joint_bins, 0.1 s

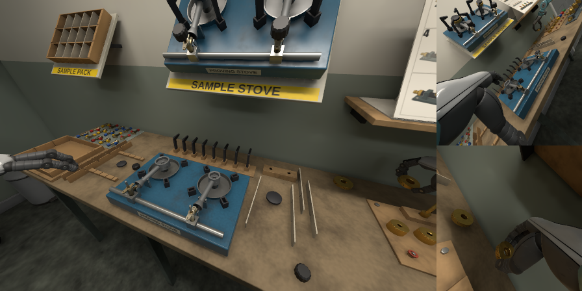R joints 88 95 -79 86 99 -29 -16, 545 -613 91, 33 -11 -94, 94 4 33, 40, tips 16 17 124, 21 72 125, 4 73 125. L joints 123 105 -88 117 124 -66 -35, 410 384 186, 18 -19 -96, -65 72 -26, 96, tips 16 36 106, 21 -130 107, 4 -130 108. Torso joints 185. Base. Head 0 33. Camera 212 0 438, 84 0 -54, 0 -100 0

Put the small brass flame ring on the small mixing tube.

127 134 128 147 83 133 176 68 128 128 128 128 128 128 128 128 128 128 128 128 128 128 128 128 255 128 128 128 128 128 128 128 128 128 128 128 128 128 128 128
